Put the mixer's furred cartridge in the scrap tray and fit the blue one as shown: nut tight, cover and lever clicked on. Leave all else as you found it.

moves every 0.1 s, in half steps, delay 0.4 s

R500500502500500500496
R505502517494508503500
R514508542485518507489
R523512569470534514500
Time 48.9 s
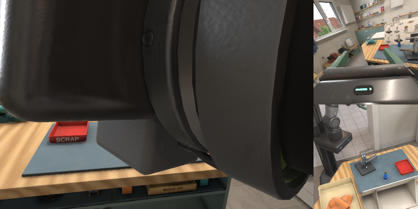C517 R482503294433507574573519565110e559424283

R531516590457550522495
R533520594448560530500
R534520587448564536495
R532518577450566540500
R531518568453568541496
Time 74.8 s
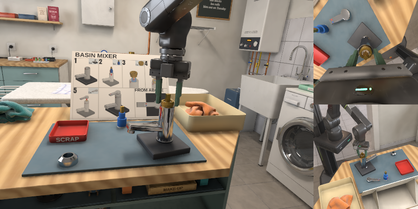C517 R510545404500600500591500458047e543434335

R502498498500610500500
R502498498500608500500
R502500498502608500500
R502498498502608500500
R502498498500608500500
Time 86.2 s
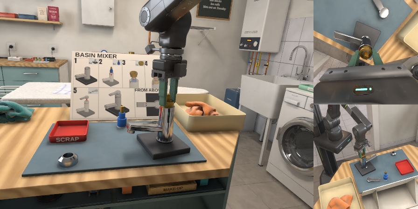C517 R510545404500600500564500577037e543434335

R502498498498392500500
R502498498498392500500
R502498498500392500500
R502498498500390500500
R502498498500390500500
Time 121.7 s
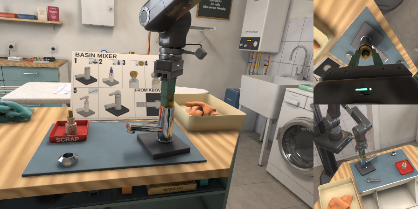C517 R510545404500600500449500414037e543434335

R501502496500608498500
R501502496500610498500
R501502496500610498500
R501502496500610498500
R501502496500610498500
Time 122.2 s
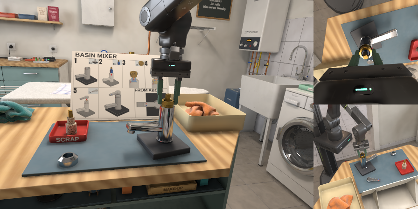C517 R510545404500600500400500500037e543434335

R501502496500608498500
R499502496500608498500
R499502496500610500500
R499502496500610500500
R500502498500610500500
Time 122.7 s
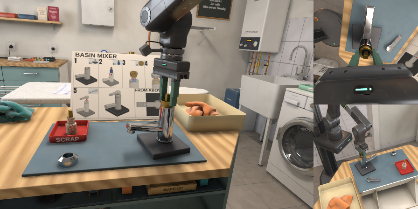C517 R511545404499600500449500586037e544434335

R500502498500602500510
R500502498500564500500
hold
hold
hold
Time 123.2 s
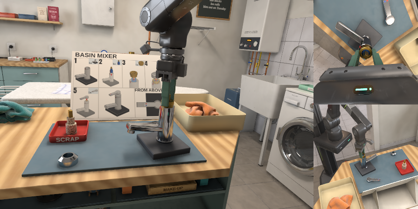C517 R511545404500600500547500588037e543434335

hold
R502498498500494500500
R502498498500454500500
R500498498500412500500
R500498498500396500500
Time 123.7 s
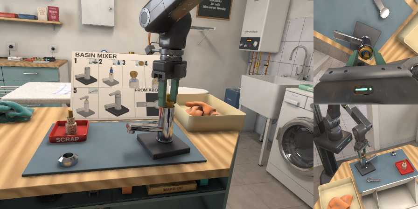C517 R510546404500600500563500578047e543434335

R502498498498392500500
R502498498498390500500
R502498498500392500500
R502498498500392502500
R502498498500392502500
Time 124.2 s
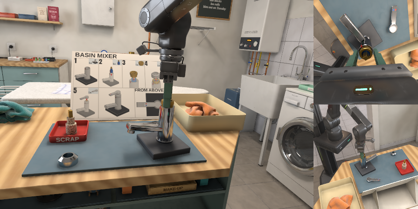C517 R510545404500600500502500600047e543434335

R502500498500392500500
R502500498500392500500
R500498498500392500500
R502498498500392500500
R502498498500390500500
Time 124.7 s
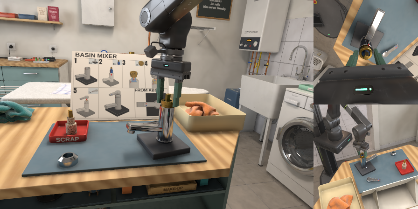C517 R511545404500600500415500553047e543434335

R502498498500390500500
R500498498500392500500
R500498498500392500500
R502498498500392500500
R502498498500392500500
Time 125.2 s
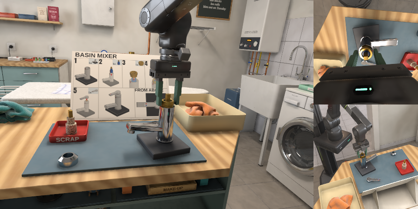C517 R511545404500600500412500453047e543434335

R502498498500392500500
R502498498500392500500
R502498498500392500500
R502498498500392500500
R500498498500392500500
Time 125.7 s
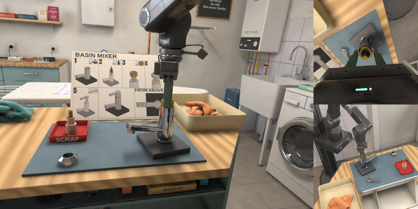C517 R510545404500600500496500400047e543434335

R500498498500390502500
R502498498500390502500
R502498498500392500500
R502498498500392500500
R500500498500400500500
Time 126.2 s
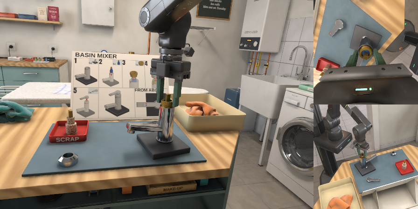C517 R510545404500600500584500446047e543434335

R502500498500438500500
hold
R502498498
R502498498500500500460
R500498498500500500460
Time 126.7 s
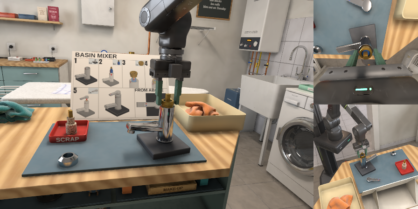C517 R510545404500600500592500539047e543434335

R500498498500500500460
R502498498500500500460
R502498498500500502490
R502498498500500502490
R502498498500500500490
hold
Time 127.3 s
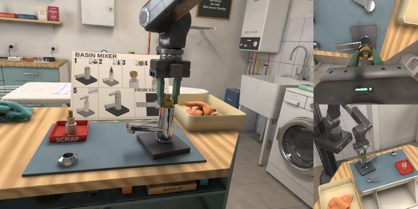C517 R510545404500600500591500542038e543434335

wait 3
R502498498500546500500
R502498498500592500500
R502498498500608500500
R502498498500608500500
R502498498500608500500
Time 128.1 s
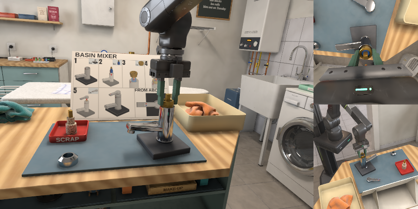C517 R510545404500600500591500542037e543434335

R502498498500608500500
R502498498500610498500
R502498498500610498500
R502498498500608500500
R502498498500608500500
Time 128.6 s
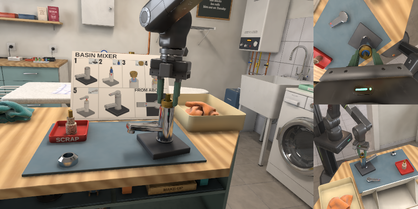C517 R510545404500600500586500449037e543434335

R502498498500608498500
R502498498500608498500
R502498498500610500500
R502498498500610500500
R502498498500608500500
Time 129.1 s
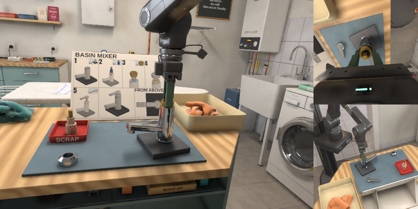C517 R510545404500600500500500400037e543434335

R502498498502608500500
R502498498500608498500
R502498498500608498500
R502498498502610498500
R502498498502610498500
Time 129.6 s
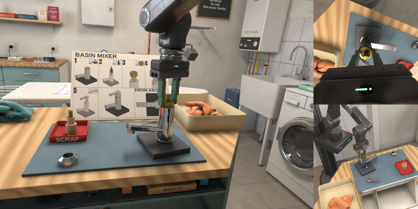C517 R510545404500600500414500450037e543434335

R502498498500608498500
R502498498500608498500
R502498498500608498500
R502498498500608498500
R502498498500610498500
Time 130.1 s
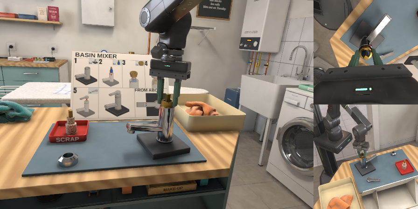C517 R510545404500600500413500550037e543434335

R502498498500610498500
R502498498500608500500
R502498498500600500510
R502498498500562500500
R502498498500522500500
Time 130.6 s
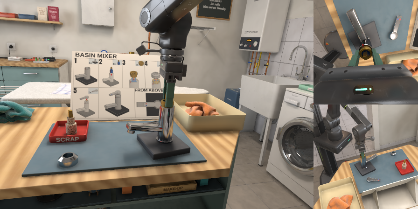C517 R510546404500600500499500600037e543434335

hold
R500500498500492500500
R500500498500454500500
R502498498500412500500
R502498498500394500500
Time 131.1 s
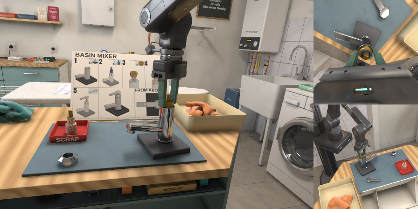C517 R511546404500600500563500577047e543434335

R502498498500392500500
R502498498500392500500
R502498498500392500500
R502498498500392500500
R500498498498392500500
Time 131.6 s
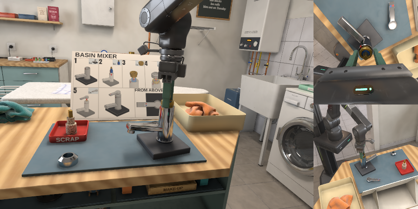C517 R511546404500600500513500599047e543434335

R500498498498390500500
R502500498500390500500
R502500498500392502500
R502498498500392500500
R502498498500392500500
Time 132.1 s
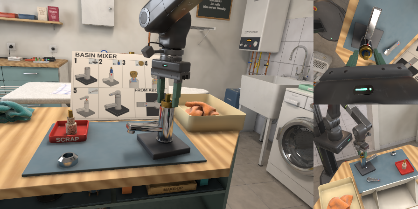C517 R510545404500600500421500562047e543434335

R501498496500392500500
R502498498500392500500
R500498498500392500500
R500498498500392500500
R502498498500392500500
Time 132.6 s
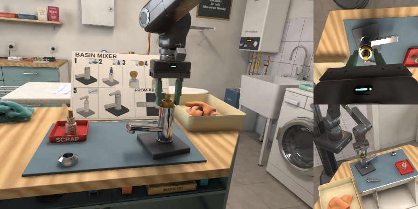C517 R510546404500600500407500463047e543434335

R502498498500392500500
R502498500500392500500
R502498498500390500500
R502500498500390500500
R500500498500392500500
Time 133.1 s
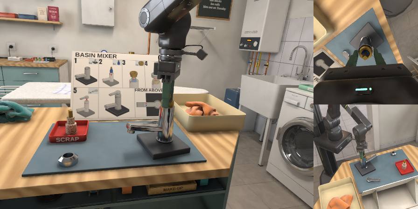C517 R510546404500600500485500401047e543434335

R500498498500392500500
R502498498500392500500
R502498498500392502500
R502498498500392502500
R502498498500400500500
